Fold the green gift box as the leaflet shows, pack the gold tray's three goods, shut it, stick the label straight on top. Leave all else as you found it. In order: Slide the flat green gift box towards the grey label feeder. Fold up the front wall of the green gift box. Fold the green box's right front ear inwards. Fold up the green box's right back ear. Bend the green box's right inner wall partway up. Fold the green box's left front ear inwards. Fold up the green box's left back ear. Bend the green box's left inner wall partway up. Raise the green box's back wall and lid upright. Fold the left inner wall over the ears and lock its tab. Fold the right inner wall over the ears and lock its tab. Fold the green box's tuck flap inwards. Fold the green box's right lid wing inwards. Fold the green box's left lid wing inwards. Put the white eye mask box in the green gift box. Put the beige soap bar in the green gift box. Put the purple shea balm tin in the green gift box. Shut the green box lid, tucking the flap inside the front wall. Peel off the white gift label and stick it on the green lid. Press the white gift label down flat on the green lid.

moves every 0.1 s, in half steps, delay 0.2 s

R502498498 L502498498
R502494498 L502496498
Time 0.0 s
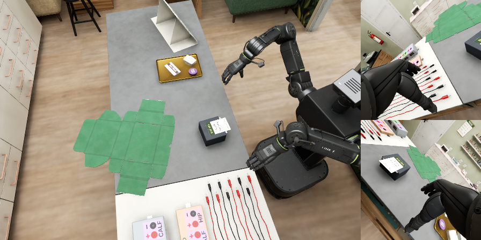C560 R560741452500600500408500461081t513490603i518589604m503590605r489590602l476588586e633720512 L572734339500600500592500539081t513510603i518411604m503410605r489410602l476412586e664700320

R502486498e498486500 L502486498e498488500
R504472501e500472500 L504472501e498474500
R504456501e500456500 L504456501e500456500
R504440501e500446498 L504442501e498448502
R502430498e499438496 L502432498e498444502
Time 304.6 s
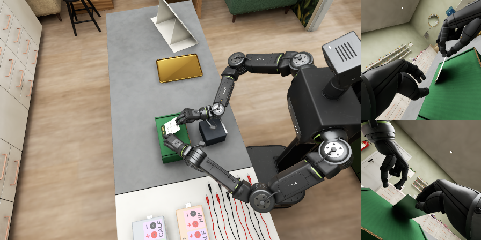C560 R488753394420557483444418489000t512537604i519545605m505545604r491536547l482535543e568732471 L476754372462586535564551442020t513477604i520445605m505444605r492466556l482467550e570737301

R514526502503500480500
R512528502502500484500e498494502 L497500508
R510526501
R506518501501500494500
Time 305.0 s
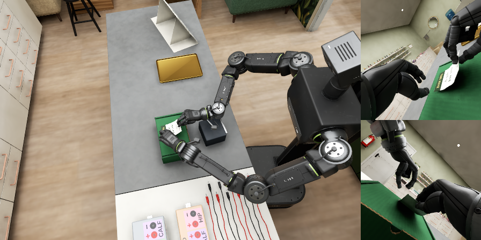C560 R490757394427566484435425488000t512537604i519545605m505545604r491536547l482535543e569731472 L472755377462585536562553442020t513477604i520445605m505444605r492466556l482467550e566735309

R504510501t502510496i499493497
hold
hold
hold
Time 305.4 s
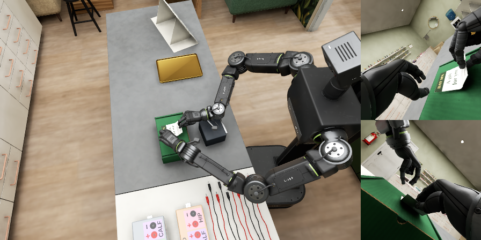C560 R490761394429569484432428487000t512537604i519545605m505545604r491536547l482535543e569731472 L471755377461585536562553442020t513477604i520445605m505444605r492466556l482467550e566735309

hold
hold
R502498498
R503498496
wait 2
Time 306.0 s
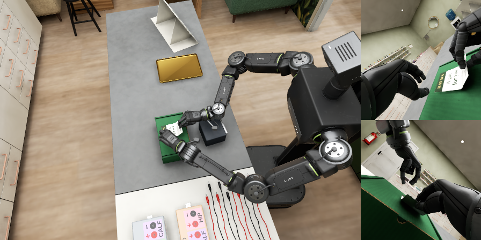C560 R490761394430569484432428487000t512537604i519545605m505545604r491536547l482535543e569731472 L471755377461585536562553442020t513477604i520445605m505444605r492466556l482467550e566735309

hold
L492508525500502500500
L480516550
L471524570
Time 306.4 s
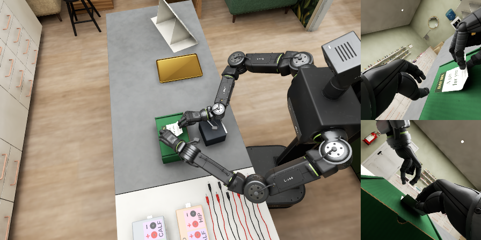C560 R490761394429569484432428487000t512537604i519545605m505545604r491536547l482535543e568731472 L471755377461585536562553442020t513477604i520445605m505444605r492466556l482467550e566735309

L469526574
L474528563
L483526544
L492526525
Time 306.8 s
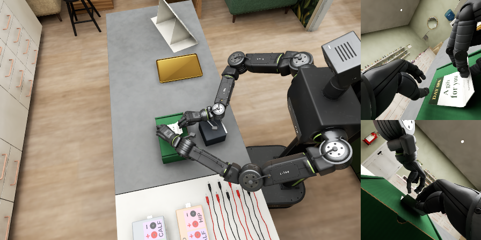C560 R490761394430569484432428487000t512537604i519545605m505545604r491536547l482535543e568731472 L467759388462585537561553441020t513477604i520445605m505444605r492466556l482467550e563734320

L498524512
L502518502
Rt501508497i499495498m499495498 L504510501
Rt500503499i500498499m500498499 Lt500503501
